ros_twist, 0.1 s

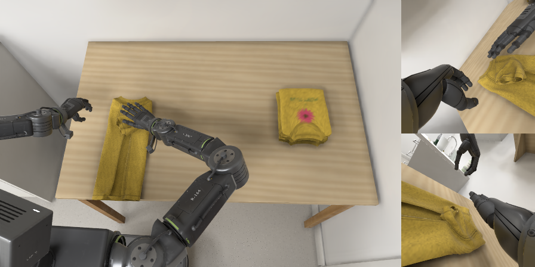R 559 -54 856, 21 34 -92, 54 74 40, 25, tips 46 87 63, 23 120 81, 4 129 86, -15 122 82, -34 103 72. L 561 126 931, 19 -8 -98, -90 39 -20, 26, tips 13 -20 105, 18 -59 106, 3 -58 106, -11 -59 102, -23 -61 91. Base. Camera 51 -361 1952, 40 6 -91, 6 -100 -4

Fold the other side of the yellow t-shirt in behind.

right_twist: {linear: {x: -0.015, y: 0.062, z: -0.064}, angular: {x: 0.18, y: -0.11, z: 0.40}}
right_gripper: {position: 0.025}
right_thumb: {thumb_x: 0.000, thumb_y: 0.000, thumb_z: 0.000}
right_index: {index_x: 0.000, index_y: 0.000, index_z: 0.000}
right_middle: {middle_x: 0.000, middle_y: 0.000, middle_z: 0.000}
right_ring: {ring_x: 0.000, ring_y: 0.000, ring_z: 0.000}
right_little: {little_x: 0.000, little_y: 0.000, little_z: 0.000}
left_twist: {linear: {x: -0.066, y: 0.026, z: -0.005}, angular: {x: 0.02, y: 0.02, z: 0.13}}
left_gripper: {position: 0.026}
left_thumb: {thumb_x: 0.000, thumb_y: 0.000, thumb_z: 0.000}
left_index: {index_x: 0.000, index_y: 0.000, index_z: 0.000}
left_middle: {middle_x: 0.000, middle_y: 0.000, middle_z: 0.000}
left_ring: {ring_x: 0.000, ring_y: 0.000, ring_z: 0.000}
left_little: {little_x: 0.000, little_y: 0.000, little_z: 0.000}
cmd_vel: {linear: {x: 0.000, y: 0.000}, angular: {z: 0.00}}
